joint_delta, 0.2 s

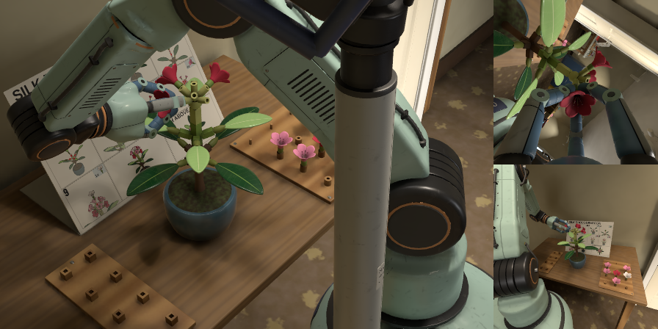R joints -31 32 102 -54 94 146, 422 26 307, -2 -93 -36, 2 -36 93, 6, tips 0 -10 146, 11 6 146, -10 6 146. Torso joints 309. Base. Camera -293 659 1016, 49 -56 -66, -75 -66 0

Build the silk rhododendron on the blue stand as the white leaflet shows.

R500498512490492507494t500509496i484492491m515494492
